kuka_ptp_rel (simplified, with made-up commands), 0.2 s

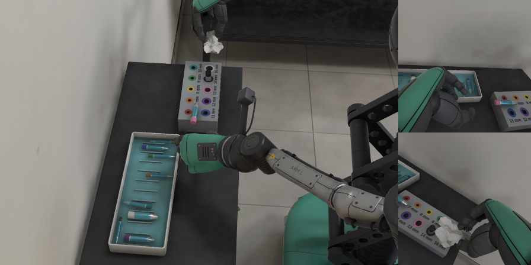R joints 95 60 -104 115 -121 45 -117, 501 -140 116, -3 22 -97, 99 16 1, 9, tips 12 28 125, 25 53 126, 8 51 127, -10 43 56, -22 42 51. L joints 95 71 -120 119 15 -20 129, 491 161 90, 17 -69 -70, -97 -23 0, 16, tips 15 -25 124, 15 -68 126, 6 -44 74, -10 -40 66, -21 -39 59. Torso joints 306. Base. Camera 385 897 960, 9 -65 -75, -99 -13 0

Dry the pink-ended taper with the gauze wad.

R: PTP_REL {A1 -0.51, A2 -9.99, A3 1.01, A4 -1.34, A5 -5.55, A6 8.91, A7 9.21}
R: GRIP(0.0)
L: PTP_REL {A1 -0.29, A2 0.17, A3 0.10, A4 0.01, A5 -0.42, A6 0.13, A7 0.22}
L: GRIP(16.1)
SET_torso({t1 1.0})
